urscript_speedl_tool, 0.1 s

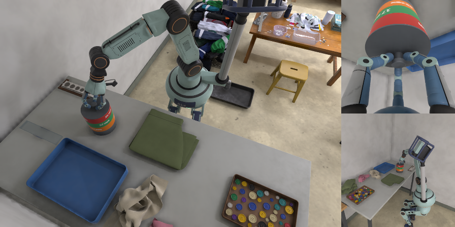R -369 791 609, -31 92 -25, 10 -23 -97, 25, tips 0 -20 146, 18 10 147, -18 11 146. Base. Camera 968, 0 82 58, 100 0 0

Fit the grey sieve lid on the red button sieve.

speedl(in_tool([-0.009, 0.006, -0.023, 0.00, 0.00, 0.00]), a=5)
rq_move(154)
set_thumb([0.000, -0.089, -0.001])
set_index([0.054, 0.034, -0.001])
set_middle([-0.049, 0.029, 0.000])
set_base([0.000, 0.000, 0.00])
